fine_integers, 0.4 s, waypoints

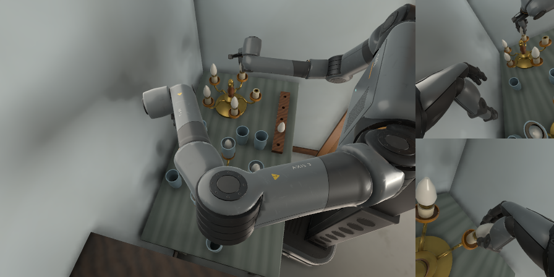R 581 -365 177, 0 0 -100, 50 -86 0, 26, tips 16 25 123, 25 68 125, 6 67 124, -13 40 59. L 630 136 364, 0 0 -100, -62 78 0, 76, tips 16 0 124, 28 -93 125, 6 -93 125, -13 -40 67. Base. Camera 252 500 1018, 30 -42 -86, -89 -46 -8
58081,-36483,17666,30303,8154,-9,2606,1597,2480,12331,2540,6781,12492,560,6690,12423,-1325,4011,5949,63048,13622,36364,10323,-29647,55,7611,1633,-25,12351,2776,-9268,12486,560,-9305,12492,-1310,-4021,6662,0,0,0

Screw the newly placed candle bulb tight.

58080,-36382,17747,31358,679,-110,1100,1804,3909,11975,2435,5835,12230,560,6107,12233,-1323,4111,5722,63024,13615,36382,10323,-29646,65,7589,1645,-33,12354,2779,-9240,12482,560,-9254,12491,-1328,-3989,6618,-2,-1,4
